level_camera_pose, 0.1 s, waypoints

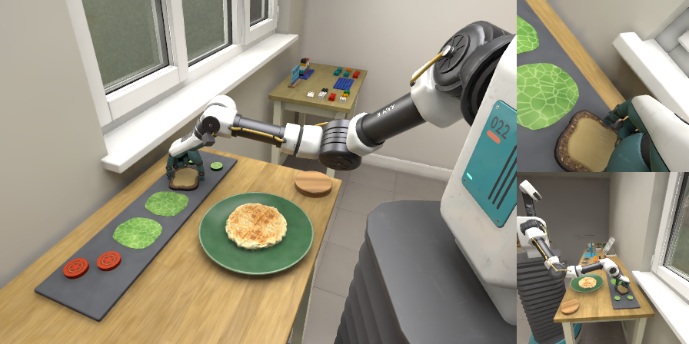R -195 556 778, -1 100 0, -100 -1 2, 51, tips 16 2 126, 15 93 127, 6 44 66, -10 41 60, -22 40 54. Base. Camera 582, 1 57 82, 100 -2 0
R451639444499600500400499502051t500500500i500500500m500500500r500500500l500500500 B500500500

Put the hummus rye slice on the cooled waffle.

R457639443499600499404499472051i500499500l501500500 B501500500
